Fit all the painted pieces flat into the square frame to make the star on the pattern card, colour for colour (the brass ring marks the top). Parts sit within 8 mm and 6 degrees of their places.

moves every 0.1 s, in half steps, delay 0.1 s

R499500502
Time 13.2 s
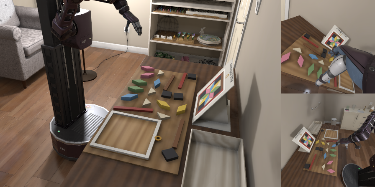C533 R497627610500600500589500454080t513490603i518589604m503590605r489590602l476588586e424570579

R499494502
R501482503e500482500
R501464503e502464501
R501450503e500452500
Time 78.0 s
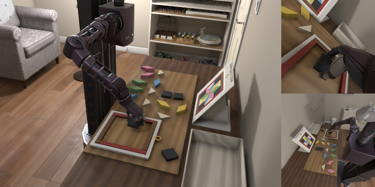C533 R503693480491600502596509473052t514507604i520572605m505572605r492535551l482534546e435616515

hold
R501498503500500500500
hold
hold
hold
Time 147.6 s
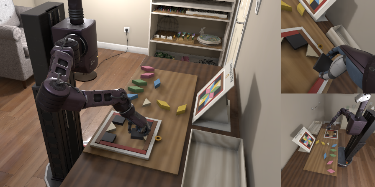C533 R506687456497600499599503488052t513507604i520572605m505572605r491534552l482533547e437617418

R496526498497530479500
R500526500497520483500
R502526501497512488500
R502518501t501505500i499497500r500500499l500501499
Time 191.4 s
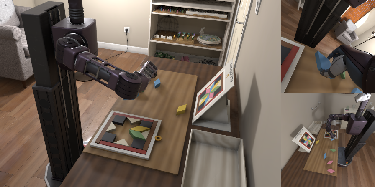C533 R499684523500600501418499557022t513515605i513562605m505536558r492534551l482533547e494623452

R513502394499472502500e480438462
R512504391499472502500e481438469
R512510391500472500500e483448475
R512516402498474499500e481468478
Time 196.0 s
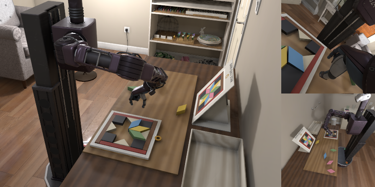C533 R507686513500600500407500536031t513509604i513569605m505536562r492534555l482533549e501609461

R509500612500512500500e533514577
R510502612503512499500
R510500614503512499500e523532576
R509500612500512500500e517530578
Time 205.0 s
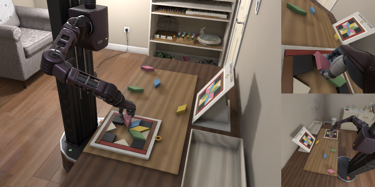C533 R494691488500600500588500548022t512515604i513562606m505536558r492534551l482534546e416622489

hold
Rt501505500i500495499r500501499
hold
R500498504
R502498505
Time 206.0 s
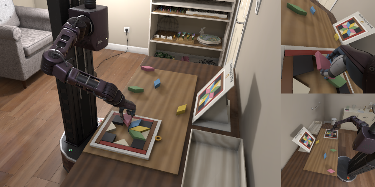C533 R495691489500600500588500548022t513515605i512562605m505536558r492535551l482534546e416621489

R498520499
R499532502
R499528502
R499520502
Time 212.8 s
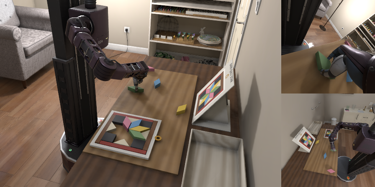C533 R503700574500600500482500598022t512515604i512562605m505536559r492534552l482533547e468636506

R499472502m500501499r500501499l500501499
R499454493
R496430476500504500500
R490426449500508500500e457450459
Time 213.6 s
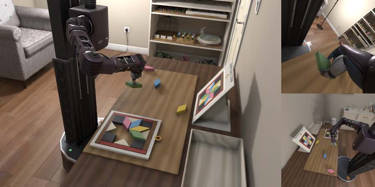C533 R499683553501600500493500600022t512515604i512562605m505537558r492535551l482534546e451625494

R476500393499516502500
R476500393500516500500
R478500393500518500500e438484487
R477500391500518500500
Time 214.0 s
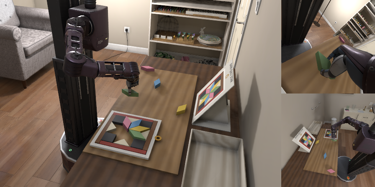C533 R495683530501600501505499600022t512515604i512562605m505537558r492535551l482534546e435623490

R478498389497516501500
R477498391497516501500
R477500391500516500500
R478504393500516500500
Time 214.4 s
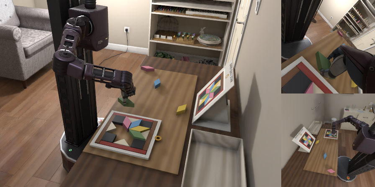C533 R490683507501600501516499599022t512515604i512562605m505537558r492535551l482534546e426621489

R479510392497516501500
R481518406497514501500e502502501
R485528427498512499500e511506500
R491530452498508499500
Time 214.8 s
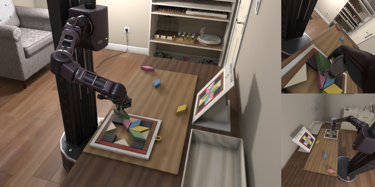C533 R486687487501600501526499596022t512515604i512562605m505537558r492535551l482534546e426622489

R496528476
R497518492497502501500
R500508500
hold
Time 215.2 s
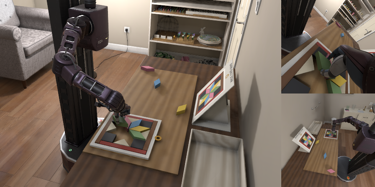C533 R486691484501600500528500596022t512515604i512562605m505537558r492535551l482534546e427624489

hold
hold
R498500504t499506499i501494499
R497506503
R497520503
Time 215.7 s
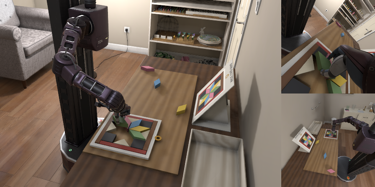C533 R486691484501600500528500596022t512515604i512562605m505537558r492535551l482534546e427624489

R499530502
R501528503
R501518503
R499512502
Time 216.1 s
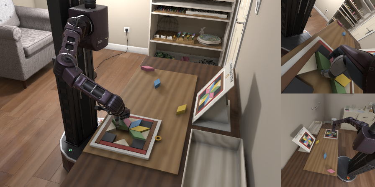C533 R485697484501600500528500596022t511515604i512562605m505537558r492535551l482534546e429627490

R499508502
R498506505
R498502510
hold
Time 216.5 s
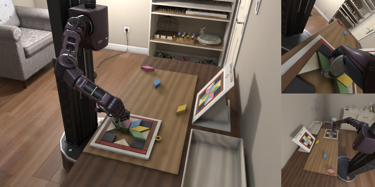C533 R485699484501600500528500596022t511515604i512562605m505537558r492535551l482534546e429627490

hold
hold
R499502502499500502500
R499502502499502502500t501505500i501496500
Rt500502500i500499500
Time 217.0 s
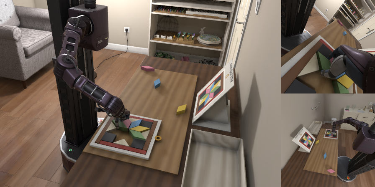C533 R485699485500600500529500596022t511514604i512562605m505537558r492535551l482534546e429627490

Rt500499500i500501500
Rt500497500i500503500
R498502504t500497500i500504500
hold
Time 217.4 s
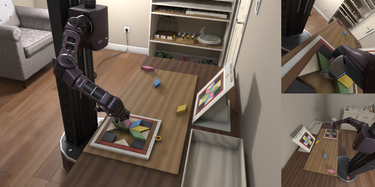C533 R485699485500600500529500596026t511511604i512562605m505537558r492535551l482534546e428627490

hold
R499502502t500501500i500504501
R499500502
R499490502i500505500
R501480503t500497500i500508500
R500468504t501497500i500505500m500500502r500500502l500500501
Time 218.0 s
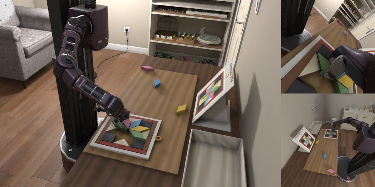C533 R485698485500600500529500596028t511512604i512567605m505537558r492535551l482534546e428626490

R501462512t501498500i500502500m500500503l500499502
R510454542500502500500i500499500m500500504r500500503l500499502
R518450576500506500500l500499502
R525460604500506500500e479478497
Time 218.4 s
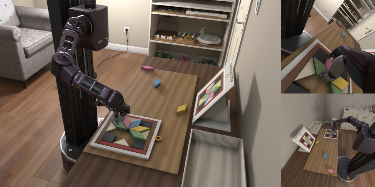C533 R486690490500600499530501595032t512509604i512570605m505537561r492534554l482533548e423622489

R526480613502508501500r500500501l500500501e499486497
R528494616502508501500
R529500619502508501500
R529500619501508498500r500499501
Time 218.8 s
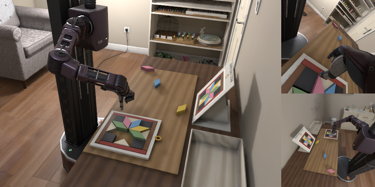C533 R491686512499600499535501594031t512509604i512570605m505537562r492534555l482533549e425621489

R529500621501508498500
R528500618501508498500
R527500620503508499500e561504506
R528500618502508501500e570506510
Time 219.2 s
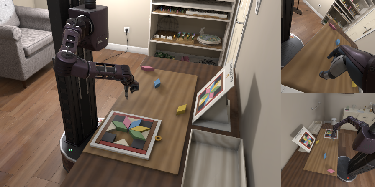C533 R497686536500600499540501591031t512509604i512570605m505537562r492533556l482533550e434623489

R528500618500508500500e577512515
R528500618500508500500e584518523
R529500621501508498500
R528500618501508498500
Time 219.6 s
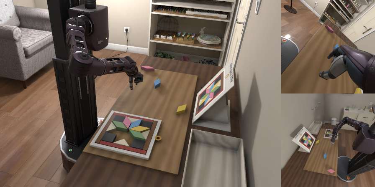C533 R502686557499600499545501590031t512509604i512570605m505537562r492533556l482533550e447625492

R528500618501508498500
R528500618500508500500
R528500618500510500500
R527500615500510500500
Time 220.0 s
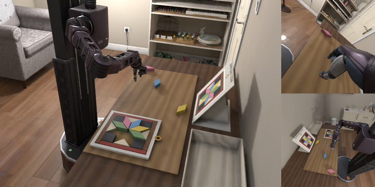C533 R508686584500600499550501587031t512509604i512570605m505537562r492533556l482533550e470634507

R528500616501508498500
R528500616501508498500e571528594
R528500618501508498500
R528500618500508500500
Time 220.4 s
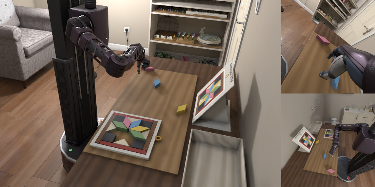C533 R514686607500600499555501584031t512509604i512570605m505537562r492533556l482533550e485640526

R526502617500508500500
R527506615501508498500e529538614
R526512613501508498500e518540616
R521522593500506500500e505536599
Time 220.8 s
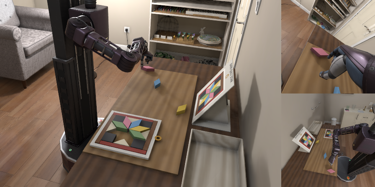C533 R519687631499600500559501580031t512509604i512570605m505537562r492533556l482533550e492646549

R517530569500504500500e493540578
R510530540e487534547
R505524518499502497500e489522524
R500514504
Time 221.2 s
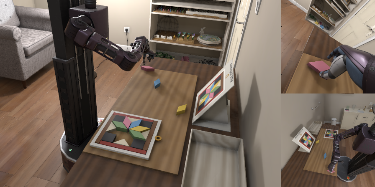C533 R522692644499600500562501579031t512509604i512570605m505537562r492533556l482533550e491652560

hold
R498502499
hold
hold
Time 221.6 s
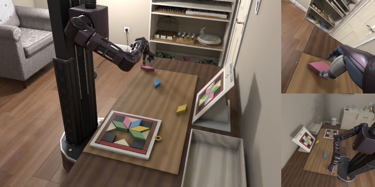C533 R522694644500600499562501578031t512509604i512570605m505537562r492533556l482533550e490653561

hold
hold
R499502497
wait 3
R499490502
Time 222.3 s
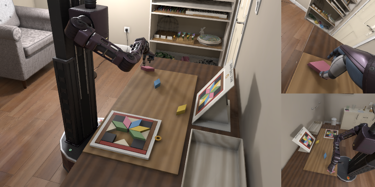C533 R522694644500600499562501578031t512509604i512570605m505537562r492533556l482533550e490653560

R499480502
R500466500
R500458500
R500454500
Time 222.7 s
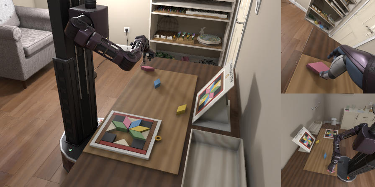C533 R522688644500600499562501578031t512509604i512570605m505537562r492533556l482533550e492650560

R499456502e519466498
R497470501e515472496
Re507486499
hold
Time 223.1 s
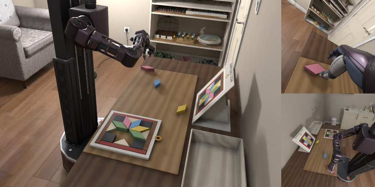C533 R522682644500600499562501578031t512509604i512570605m505537562r492533556l482533550e494646560

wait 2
R502500501
R506500501502500501500e506488496
R509500500e510480493
R508502497500502500500e507484494
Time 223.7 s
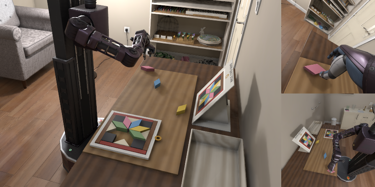C533 R523682644500600500562500578031t512509604i512570605m505537562r492533556l482533550e495644559

R503500499
hold
hold
hold
R499514502
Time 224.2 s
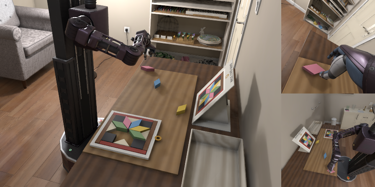C533 R523682644500600500563500578031t512509604i512570605m505537562r492533556l482533550e495643559

R498528504501498498500
R498540504e483534503
R499544502e477544507
R500548500e475544506
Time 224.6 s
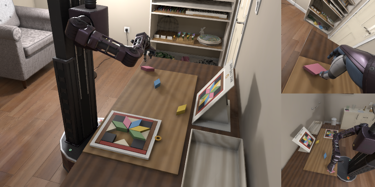C533 R523688644500600500562500579031t512509604i512570605m505537562r492533556l482533550e493649560

R500548500e475542506
R500544500e474540508
R500538500e479532508
R500528500
